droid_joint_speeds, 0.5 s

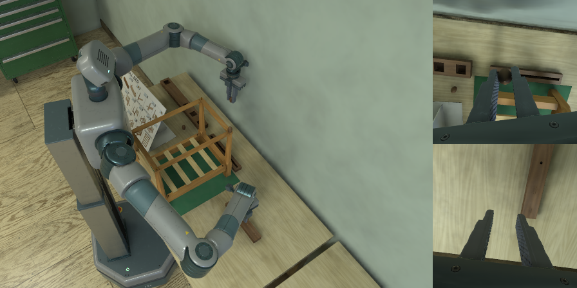R joints 69 66 -89 113 -106 76 -59, 502 -397 970, 0 0 -100, 95 30 0, 36. L joints 80 38 -85 91 -98 89 -95, 660 233 1064, 0 0 -100, 54 -84 0, 21. Torso joints 875. Base. Camera 182 -1014 2448, 18 57 -80, 96 -29 2

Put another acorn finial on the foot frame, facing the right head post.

[0.00, 0.00, 0.00, 0.00, 0.00, 0.00, 0.00, 0.72, 0.23, 0.18, 0.08, 0.50, 0.25, 0.21, 0.33, 1.00, -0.001, 0.000, 0.000, 0.000]
